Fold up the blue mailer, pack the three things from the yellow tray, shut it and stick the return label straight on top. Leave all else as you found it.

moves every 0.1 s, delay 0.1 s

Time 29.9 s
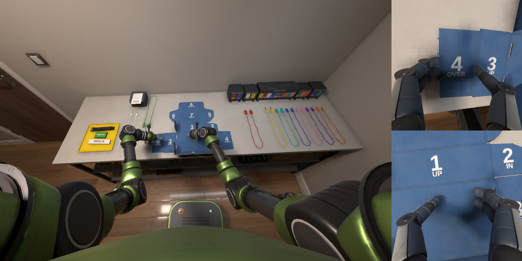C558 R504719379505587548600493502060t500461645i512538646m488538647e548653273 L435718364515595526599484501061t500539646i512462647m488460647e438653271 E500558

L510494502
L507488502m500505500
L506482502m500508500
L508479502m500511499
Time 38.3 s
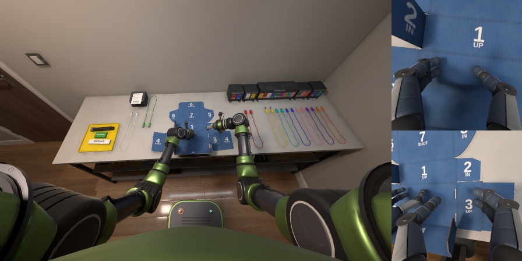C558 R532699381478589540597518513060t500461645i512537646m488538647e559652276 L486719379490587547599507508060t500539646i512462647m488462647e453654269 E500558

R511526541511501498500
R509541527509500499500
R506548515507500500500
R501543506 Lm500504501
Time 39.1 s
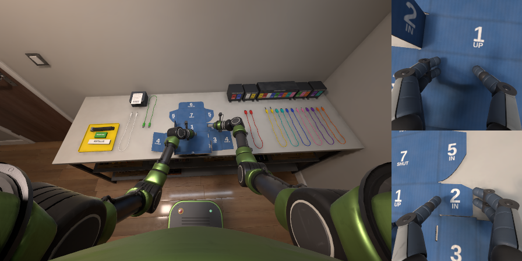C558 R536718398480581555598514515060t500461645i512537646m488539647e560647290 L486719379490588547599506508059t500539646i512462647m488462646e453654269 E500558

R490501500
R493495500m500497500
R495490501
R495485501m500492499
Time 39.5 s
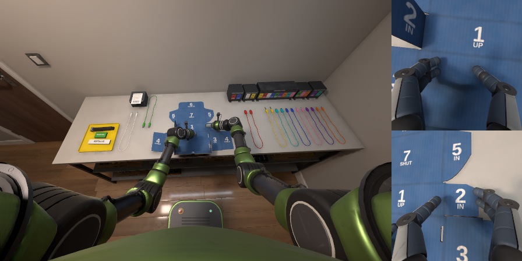C558 R533717398481581555598513515063t500461645i512537646m488544647e559647289 L486719379490587547599506508059t500539646i512462647m488462646e453654269 E500558

R494483501m500490499
R491481501m500488499
R488481501m500487499
R484482500m500485499 Lm500504502
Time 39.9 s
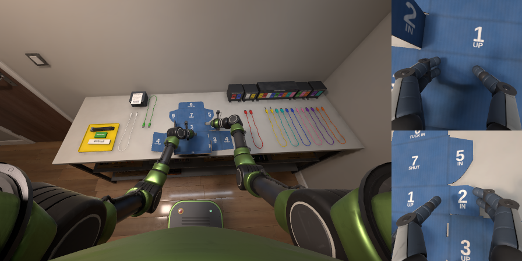C558 R531711398480581555598514515063t500461645i512537646m488545647e558648287 L486719379490587547599506508059t500539646i512462647m488462646e453654269 E500558

R484482500m500484499 Lt500513500
R486482501m500482498
R498489501t500503500i500498500m500495500
R518505502t500506499i500495500
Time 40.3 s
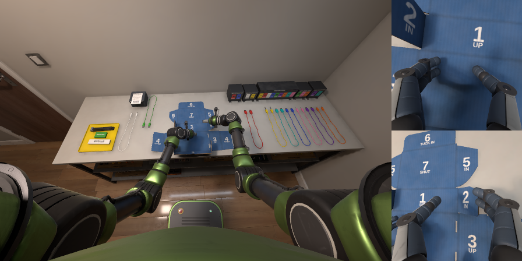C558 R527703398481581556598513515061t500461645i512537646m488541647e557649285 L486719379490587547599507508059t500539645i512462647m488462646e453654269 E500558

R533523502t500509499i500493499m500501500
R535539503t500500501i500499500m500498500
R526541503t500497501i500502500
R514527502 Lm500503502
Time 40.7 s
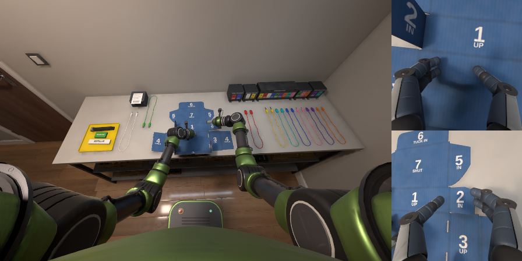C558 R535709398480581555598514515051t500468645i512532646m488538646e560648287 L486719379490587547599507509060t500540645i512462647m488463646e453654269 E500558

R499512501t500499500i500501500m500498500 Lm500503502
R482502501 Lt500512501
R471495501t500502500i500499500
R467486500t500506499i500496500m500497500 Lm500502502
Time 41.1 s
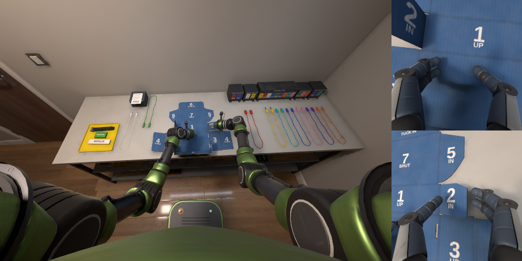C558 R535715398480581555598514515054t500464646i512535646m488536647e559648288 L486719379490587547599507509060t500539645i512462647m488462646e453654269 E500558

R465481500t500501500i500497500m500499500
R461483499t500505499i500489500m500493499 Lt500512501
R456490499t500504499m500491499
R455501499t500503499i500487500m500491499 Lt500513501
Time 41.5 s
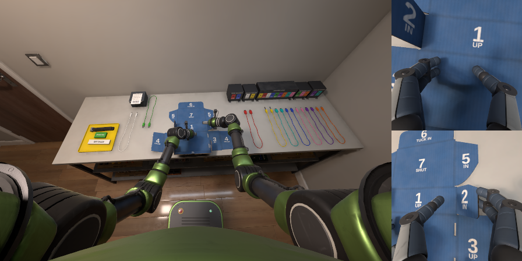C558 R525707399481580556598513514058t500467645i512544646m488540647e556649286 L485719379490587548599507509060t500539645i512462647m488461647e452654270 E500558

R460504502t500504499i500492499m500494499
R467511500t500496501i500499500m500499500 Lm500504502
R473517500t500496501m500499501 L499520497498500500500
R478522500500500500500
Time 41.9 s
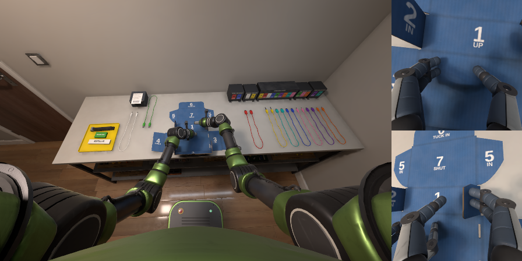C558 R511708397480581555598514515043t500471644i512531646m488532646e552648286 L486719379490588547599507508060t500540646i512462647m488462646e453654269 E500558

R483520501 Lt500511501
R491513501m500498500
Rm500498500 Lm500503501
R500503501m500498500
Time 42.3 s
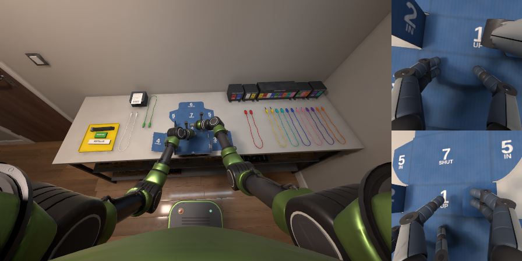C558 R504715397481581555598513515048t500467645i512532646m488533647e549647288 L486719379490587547599507509061t500540646i512462647m488462647e453654269 E500558

Lt500510501
Lm500502502
hold
R502500502499500500500t500502500i500498500m500497499 Lt500510501
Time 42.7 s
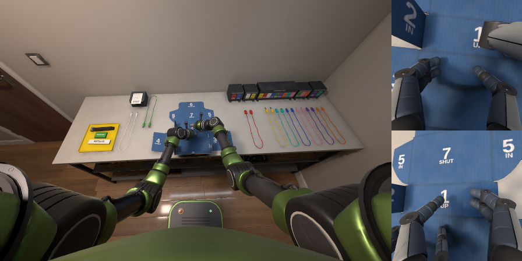C558 R504715397480581555598514515047t500467645i512532646m488532647e549647288 L486719379490587547599506508060t500540646i512462647m488462646e453654269 E500558

R511491503495501499500t500503500m500496499
R523481504491502497500t500508498i500494499m500493498
R528482504490503496500t500515496i500489498m500489498 Lt500509501
R525490503492503495500t500517495i500487497m500487497
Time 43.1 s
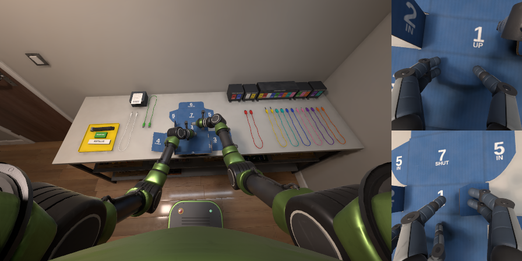C558 R510710397484586549599512512033t500475644i512526645m488525645e551647289 L486719379490587547599506508060t500540646i512462647m488462646e453654269 E500558

R521498503494503495500t500512497i500490498m500490498
R518500503495502495500t500505500i500494500m500494500
R517502503495502496500t500502501i500496500m500496500
R514502503496502496500t500493505i500503503m500504503
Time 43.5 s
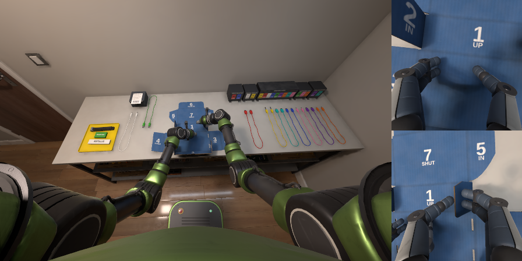C558 R517709397489589544599507509013t500486641i512517644m488516644e552646290 L486719379490587547599507508060t500539646i512462647m488462647e453654269 E500558

R511503503497501497500t500494503i500503502m500504502
R507503502497501498500t500496503i500501502m500502502
R505503502t500501500
R503503501498501499500t500501501
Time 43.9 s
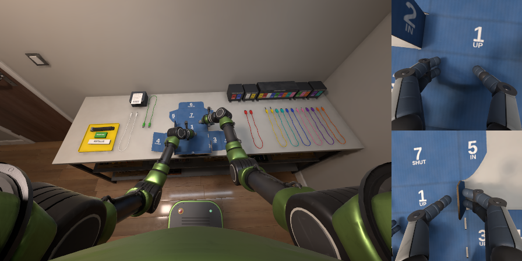C558 R520709398493591541600504507020t500481645i512519646m488518646e552645292 L486719379490587547599507508060t500539646i512462647m488462647e453654269 E500558

R502504501t500503499i500498499m500498499
R502504501499500498500t500508497i500493498m500493498
R503504501499500498500t500504500i500496500m500496500
R503504501498501498500i500497501m500497501
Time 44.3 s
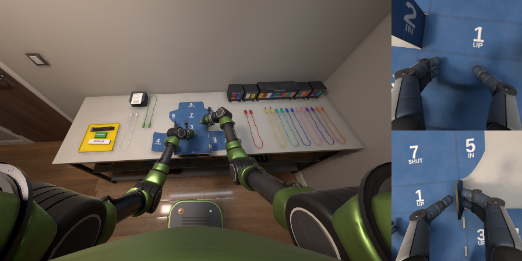C558 R521710397495592540600503506011t500486644i512514645m488515645e552645293 L486719379490587547599507508060t500539646i512462647m488462647e453654269 E500558

R503504501t500501502i500498501m500498501
R503503502498501499500t500503501i500496501m500496501
R503503502t500504500i500495500m500495500
R503504501498500499500t500505500i500495500m500495500
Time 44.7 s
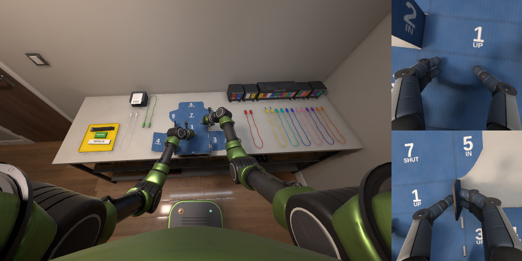C558 R522711397497592538600501505006t500489646i512511647m488512647e552645293 L486719379490587547599507508060t500539646i512462647m488462647e453654269 E500558

R502503501499500499500t500505500i500494500m500494500 Lt500509500m500503501
Rt500501499i500499499m500498499
Rt500508496i500494497m500493497
Rt500516491i500488494m500488493 Lt500508501
